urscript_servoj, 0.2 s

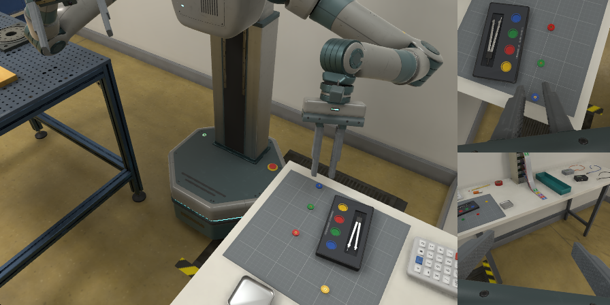R joints 59 20 -29 130 -117 91 29, 566 4 1109, 46 74 -49, 80 -58 -12, 128. L joints -32 61 43 136 -121 96 49, 388 553 862, 37 18 -91, 45 -89 1, 28. Torso joints 628. Camera 984 710 1475, -59 -42 -69, -58 82 0
servoj([1.0383, 0.3439, -0.5106, 2.2704, -2.0452, 1.5969, 0.5058]) # right
rq_move(0) # right
servoj([-0.5576, 1.0706, 0.7452, 2.3785, -2.1156, 1.6694, 0.8514]) # left
rq_move(199) # left
set_torso([0.628])

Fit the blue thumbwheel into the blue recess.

servoj([1.0380, 0.3441, -0.5101, 2.2708, -2.0443, 1.5966, 0.5056]) # right
servoj([-0.5210, 1.1315, 0.6323, 2.3157, -2.0931, 1.6871, 0.9755]) # left
